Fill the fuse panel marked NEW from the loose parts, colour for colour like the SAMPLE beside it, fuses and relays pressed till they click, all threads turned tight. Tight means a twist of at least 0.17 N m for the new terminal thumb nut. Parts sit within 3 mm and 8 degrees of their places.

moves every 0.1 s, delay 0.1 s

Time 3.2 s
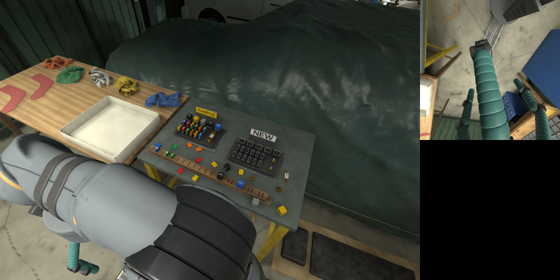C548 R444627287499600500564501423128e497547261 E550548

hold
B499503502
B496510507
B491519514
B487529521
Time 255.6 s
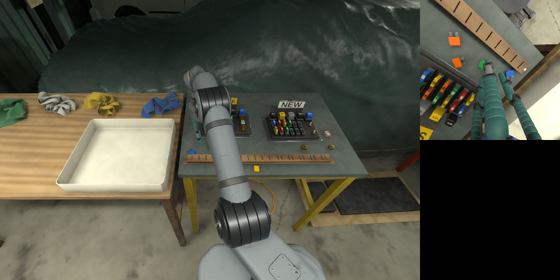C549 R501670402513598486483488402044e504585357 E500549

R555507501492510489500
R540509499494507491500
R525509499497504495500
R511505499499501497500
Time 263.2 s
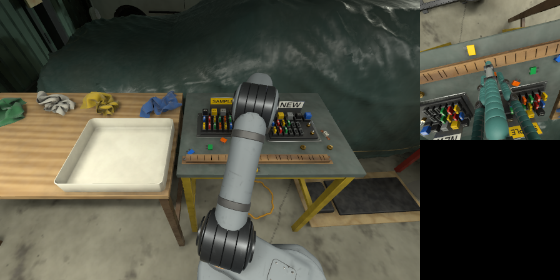C549 R541667386501600500413501450034e525568335 E500549

B500448500
B500442501
B501440501
B501441501
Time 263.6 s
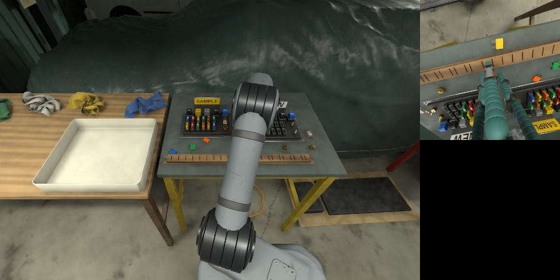C549 R541667386500600500413500450034e522568335 E500549

B500446500
B500456500
B500468500
B500482500
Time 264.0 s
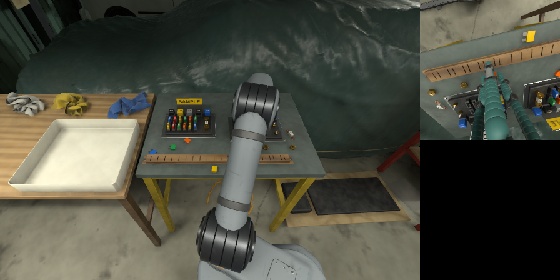C549 R540667386500600500413500450034e522568335 E500549

hold
hold
hold
hold
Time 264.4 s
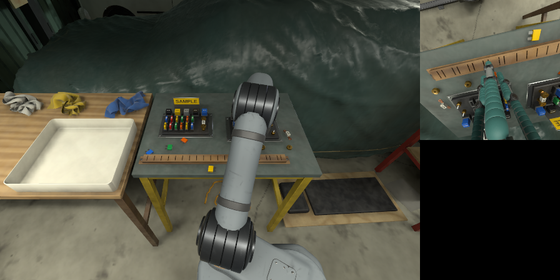C549 R541667386500600500413500450034e525568335 E500549

hold
hold
hold
hold
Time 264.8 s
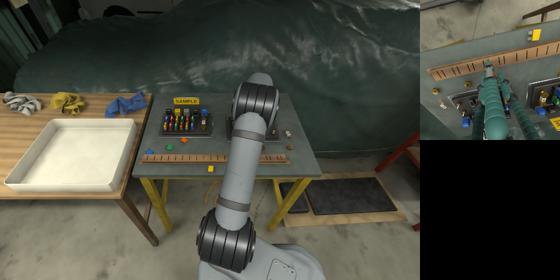C549 R541667386500600500413500450034e525568335 E500549

R501500503500496500500
R503499508500491500500
R507498516500481500500
R511497524500472501500
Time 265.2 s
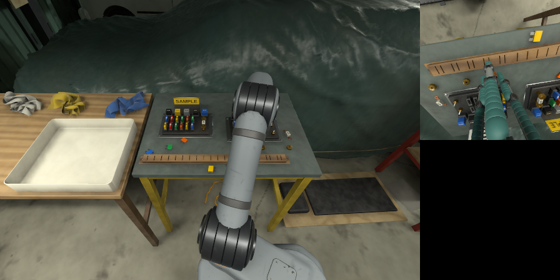C549 R542667388501600500419500442034e525568337 E500549

R513496530500465501500
R514496533501461501500
R514496534501459501500
R514496534501459501500
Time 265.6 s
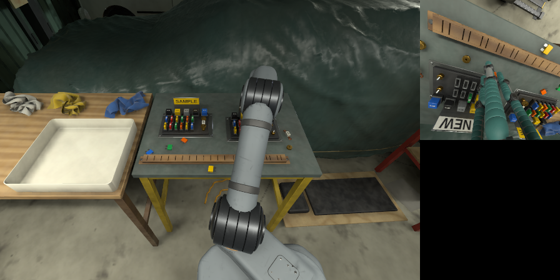C549 R547665401500600499460500408034e531572346 E500549

R514496534501458501500
R514497534501459501500
R513499531501462501500
R511503527501467501500
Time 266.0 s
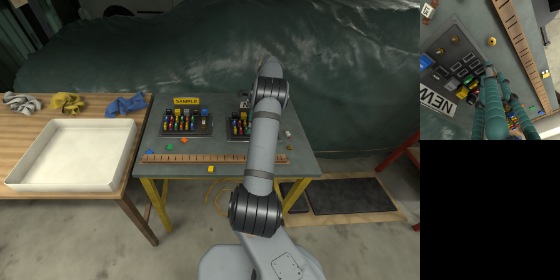C549 R553663415500600499520499402034e539578358 E500549

R508505519501477501500
R505504511501486501500
R501502505501494500500
hold
